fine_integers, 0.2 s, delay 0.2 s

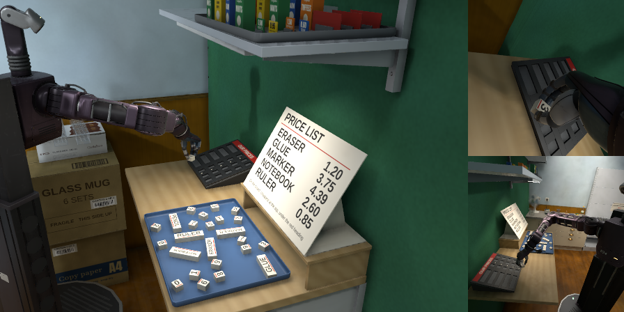R 456 -373 97, 0 -5 -100, 100 -8 0, 17, tips 13 24 104, 20 54 105, 5 54 105, -9 36 47, -18 35 43. Base. Camera -780 -1254 758, 80 44 -40, 49 -87 1
45599,-37348,9725,22831,21078,-484,1744,1251,2376,10426,1959,5396,10495,496,5363,10542,-878,3583,4667,-1827,3480,4295,0,0,0

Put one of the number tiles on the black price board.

48147,-39437,9353,18541,23945,-2008,299,1343,3684,10073,1886,4848,10350,544,4686,10311,-897,3605,4629,-1770,3405,4363,-8,10,2
